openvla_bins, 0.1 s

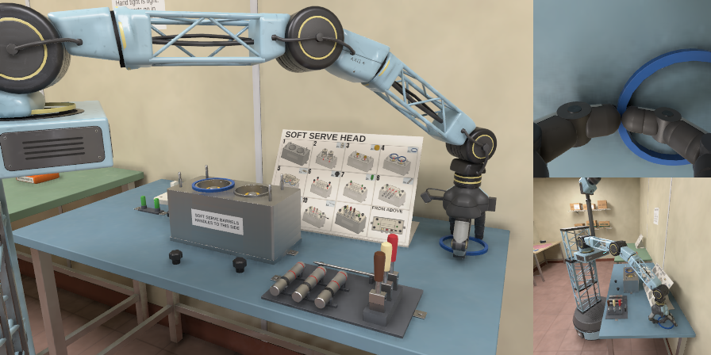R 483 187 1095, 4 96 27, 50 -26 83, 0, tips 0 -14 157, 30 117 163, 0 10 160, -30 116 164. Base. Camera 486, -3 -96 -26

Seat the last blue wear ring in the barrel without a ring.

128 127 128 128 128 128 0 128 128 128 128 127 128 128 128 128 128 127 128 128 128 128
